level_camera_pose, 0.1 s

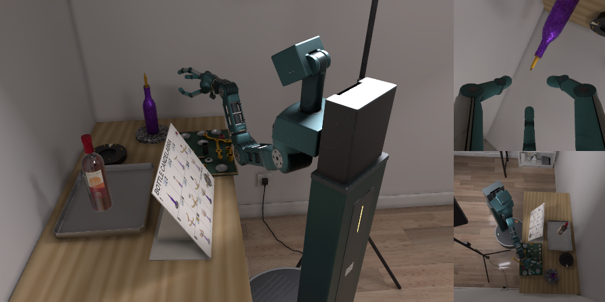R -203 598 1583, -95 -1 32, -31 -7 -95, 70, tips 0 -43 153, 37 22 152, -38 22 152. Base. Camera 901, -1 52 85, 100 2 0
R449650646405499532469493405070t500500500i500500500m500500500 B500500500

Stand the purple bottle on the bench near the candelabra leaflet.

R437656651410498543457492410070
